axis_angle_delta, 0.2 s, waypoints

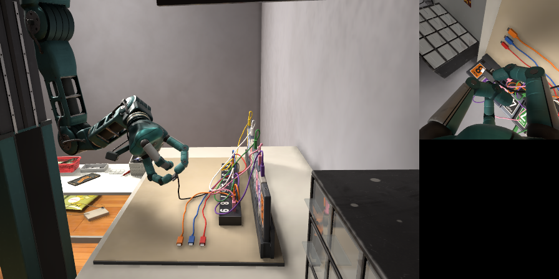R 512 -211 154, 67 -33 -66, 3 90 -43, 25, tips 0 30 106, 14 8 135, -14 8 135. Base. Camera 759 -858 436, -23 93 -27, 97 24 -3

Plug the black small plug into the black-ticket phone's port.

position: 1.0 1.6 2.1; rotation: 0.21 -0.98 0.00 13.7; gripper: 0.9; index: -2.1 -1.2 -2.0; middle: 2.1 -1.2 -2.0
base: 0.0 0.0 0.0
